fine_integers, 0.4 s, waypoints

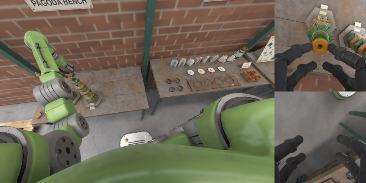R 168 -503 319, 0 0 -100, 58 81 0, 57, tips 18 -37 146, 18 36 147, -18 36 146, -18 -36 147. L 606 419 420, 1 -1 -100, -17 99 -1, 25, tips 18 20 147, 18 -21 147, -18 -13 144, -18 12 144. Base. Camera 96 -10 950, 48 -7 -87, -15 -99 0
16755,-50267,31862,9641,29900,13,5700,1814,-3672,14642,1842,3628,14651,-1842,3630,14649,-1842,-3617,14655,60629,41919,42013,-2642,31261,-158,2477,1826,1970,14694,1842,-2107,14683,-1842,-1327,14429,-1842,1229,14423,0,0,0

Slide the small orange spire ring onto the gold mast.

16735,-50298,31847,9639,29893,19,5736,1811,-3674,14638,1842,3640,14652,-1842,3715,14654,-1842,-3716,14659,60756,41954,40517,-2613,31345,-47,944,1826,1625,14541,1692,-1656,14527,-1842,-1659,14528,-1842,1597,14515,-12,-36,1
